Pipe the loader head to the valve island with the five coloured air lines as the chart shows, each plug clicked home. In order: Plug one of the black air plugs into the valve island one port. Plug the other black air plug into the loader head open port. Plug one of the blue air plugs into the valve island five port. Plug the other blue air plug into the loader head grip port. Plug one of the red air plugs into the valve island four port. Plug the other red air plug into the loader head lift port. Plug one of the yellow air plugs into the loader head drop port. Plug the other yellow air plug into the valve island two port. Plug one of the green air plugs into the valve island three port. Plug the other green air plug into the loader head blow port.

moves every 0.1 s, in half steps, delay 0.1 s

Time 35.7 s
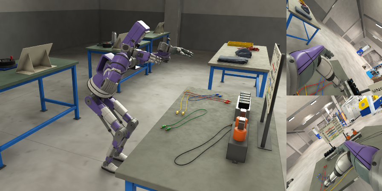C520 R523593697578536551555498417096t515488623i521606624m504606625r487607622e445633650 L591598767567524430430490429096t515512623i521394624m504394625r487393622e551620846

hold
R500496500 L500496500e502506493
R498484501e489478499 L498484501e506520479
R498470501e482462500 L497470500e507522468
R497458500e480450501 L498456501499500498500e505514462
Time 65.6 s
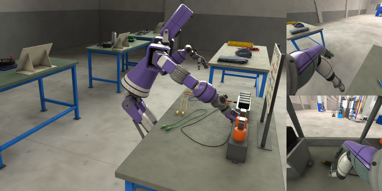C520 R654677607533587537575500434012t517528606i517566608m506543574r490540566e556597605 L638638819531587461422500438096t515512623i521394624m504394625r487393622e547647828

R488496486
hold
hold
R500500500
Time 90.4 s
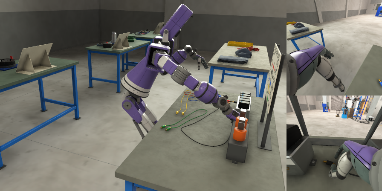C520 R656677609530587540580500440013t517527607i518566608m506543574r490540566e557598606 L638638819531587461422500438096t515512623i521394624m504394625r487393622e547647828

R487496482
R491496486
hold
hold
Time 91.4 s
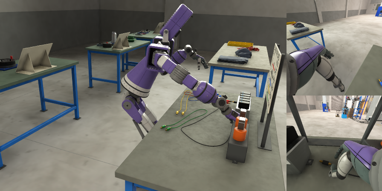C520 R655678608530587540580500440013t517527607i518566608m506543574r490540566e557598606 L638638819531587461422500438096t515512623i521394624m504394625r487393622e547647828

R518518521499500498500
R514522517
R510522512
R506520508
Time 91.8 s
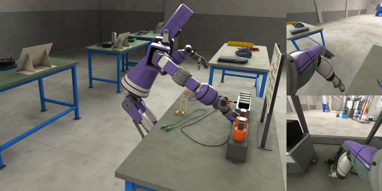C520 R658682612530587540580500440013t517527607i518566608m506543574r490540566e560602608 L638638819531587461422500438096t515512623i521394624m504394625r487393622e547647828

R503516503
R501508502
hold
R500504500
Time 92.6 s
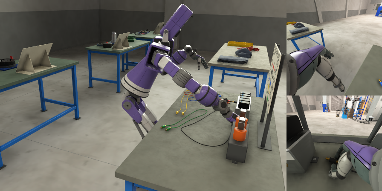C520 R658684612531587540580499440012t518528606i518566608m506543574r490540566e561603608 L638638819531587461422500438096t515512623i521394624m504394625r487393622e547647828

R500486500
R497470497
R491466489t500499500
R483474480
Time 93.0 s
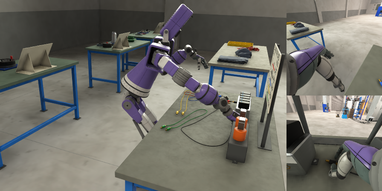C520 R658679611530587540580499440012t517528606i518566608m506543574r490540566e559600607 L638638819531587461422500438096t515512623i521394624m504394625r487393622e547647828

R482484479
R484490477
R487496485
R491496486
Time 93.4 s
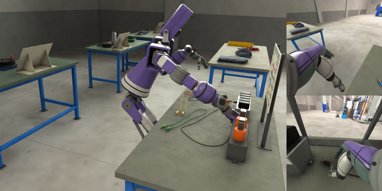C520 R654677607530587540580499440012t517527606i518566608m506543574r490540566e556597605 L638638819531587461422500438096t515512623i521394624m504394625r487393622e547647828

R495498494
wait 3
R500500500
hold
hold
R509506511
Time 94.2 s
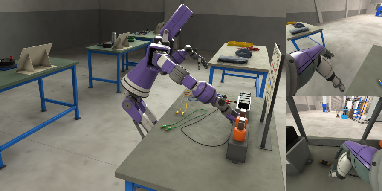C520 R654676606530587540580499440012t517527606i518566608m506543574r490540566e555597605 L638638819531587461422500438096t515512623i521394624m504394625r487393622e547647828

R517512520501498502500
R519518523
R518520521
R511522517
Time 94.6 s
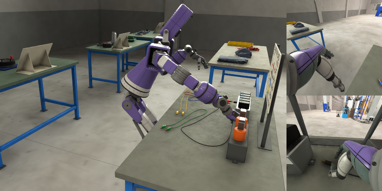C520 R657679610529587540581500441012t517527606i518566608m506543574r490540566e560599607 L638638819531587461422500438096t515512623i521394624m504394625r487393622e547647828

R507522512
R505518506
R503516503
hold
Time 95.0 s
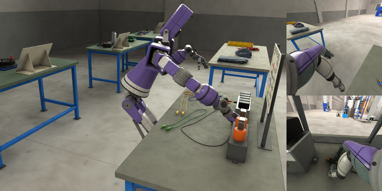C520 R658683613529587540580500441012t517527606i518566608m506543574r490540566e562602608 L638638819531587461422500438096t515512623i521394624m504394625r487393622e547647828

hold
R500502500498500501500
hold
hold
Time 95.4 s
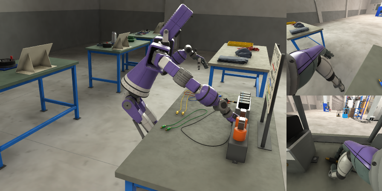C520 R658684613529587540581500441012t518527606i518566608m506543574r490540566e562602609 L638638819531587461422500438096t515512623i521394624m504394625r487393622e547647828

Rt500503500i500497500
Rt500505500i500495500
hold
Ri501495500
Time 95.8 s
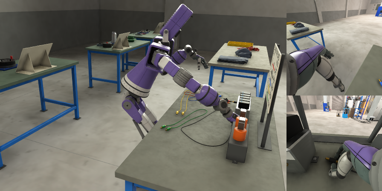C520 R658684613529587540581500441006t518531606i518562608m506543574r490540566e562602609 L638638819531587461422500438096t515512623i521394624m504394625r487393622e547647828

Rt500502500i501495500
Rt500501500i500500501
Rt500504498i501495497m500500499r500500499
Rt501510494i502489493m500500497r500500497
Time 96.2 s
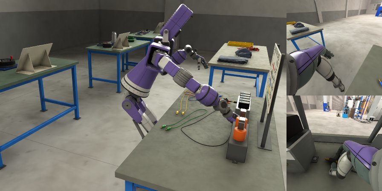C520 R658684613529587540581500441004t518532606i518560608m506543574r490540566e562602609 L638638819531587461422500438096t515512623i521394624m504394625r487393622e547647828

Rt501513493i502487492
R502492499t500508496i501492496m500500497r500500497
R502482499t500504498i501495498m500500497r500500497
R500472500m500500497r500500497
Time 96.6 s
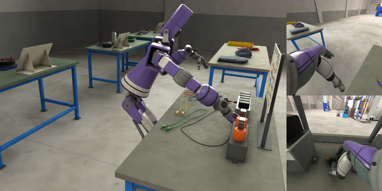C520 R659682612529587540580500441002t518534605i518559607m506543570r490540562e561602608 L638638819531587461422500438096t515512623i521394624m504394625r487393622e547647828

R497464500m500500497r500500497
R495454494m500500497r500501497
R492450491
R491452489m500500497r500501498e481472490
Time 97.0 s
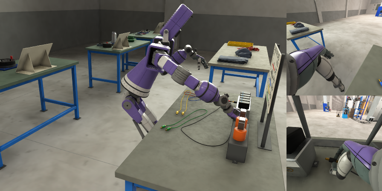C520 R658673611529587540580500441002t518534605i518559607m506543566r490541558e557597606 L638638819531587461422500438096t515512623i521394624m504394625r487393622e547647828

R491458489
R493462488
R492468491m500501498r500501499
R495482494
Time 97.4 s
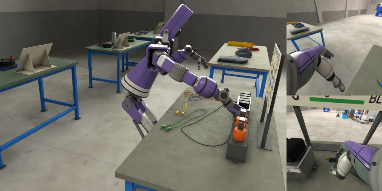C520 R656665609529587540580500441003t518534605i518559607m506544564r490542557e553593604 L638638819531587461422500438096t515512623i521394624m504394625r487393622e547647828

hold
hold
hold
R480494485500508500500
R457486468501518502500
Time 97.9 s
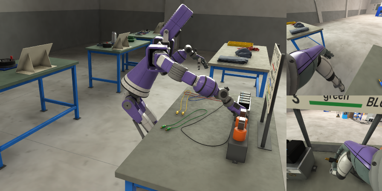C520 R655664608529587540580500440003t518534605i518559607m506545563r490543556e551593604 L638638819531587461422500438096t515512623i521394624m504394625r487393622e547647828

R440470462501524502500
R429456468501526502500
R422444472501526502500i501493496
R421442475501524502500t501506497i502491495
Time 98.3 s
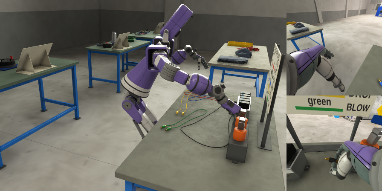C520 R642656600535587534568501426003t518534605i518559607m506545563r490543556e533592600 L638638819531587461421500438096t515512623i521394624m504394625r487393622e547647828

R420442476503526503500t501508496i502490494
R417442473503526503500t501510495i502488493
R417446470503526503500t501511494i502487492
R415450467503530503500t501513493i503486492e424512519
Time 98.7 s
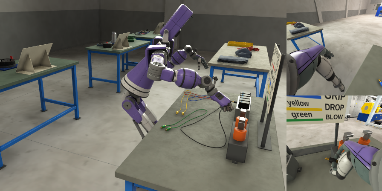C520 R624644594541587528552503415002t518534605i518559607m506545563r490543556e515592602 L638638819531587461422500438096t515512623i521394624m504394625r487393622e547647828

R415456461503532503500e429518521
R420468455504534502500t502516492i500483491
R424482446504536502500
R433498441503536503500
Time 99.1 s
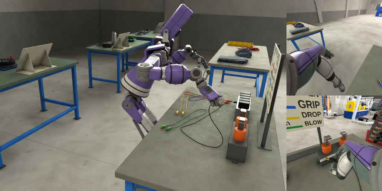C520 R607635584546587519529505404002t518534605i518558607m506545563r490543556e501595606 L638638819531587461422500438096t515512623i521394624m504394625r487393622e547646828

R446516436503536503500
R458532428504536502500t502514492i503485491m500501500e491508505
R470548423503536500500t502510495i502489494r499501499
R481560422501534502500t501506497i501492496
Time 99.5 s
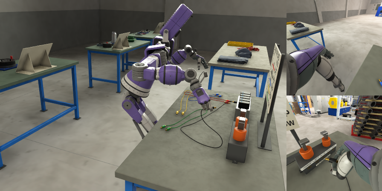C520 R596640569548587508502508400002t518534606i519558608m506545562r490543556e499596607 L638638819531587461422500438096t515512623i521394624m504394625r487393622e547647828

R495570426501532502500t502507497
R505574428501530502500t501509496i502489494
R513576432500526500500t501511495i502488493
R518572438500524500500t501513493i503486492
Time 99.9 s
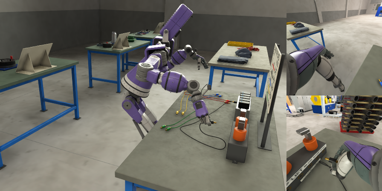C520 R596655552548588498479510403003t518534606i518559608m506545563r489544555e510594603 L638638819531587461422500438096t515512623i521394624m504394625r487393622e547647828

R523566447500520500500t501515492i503485490
R526556453500518500500t502516491i504484489
R526546463500514500500
R525538471500512500500i503484490
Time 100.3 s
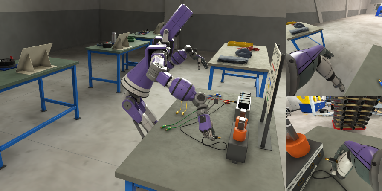C520 R600668540548587492465510407003t518534606i518558607m506545563r489544555e528593600 L638638819531587461422500438096t515512623i521394624m504394625r487393622e547647828

R523528478500510500500
R520518483500508500500
R512510493t501514493i503486491
R504504499t501510496i502489495
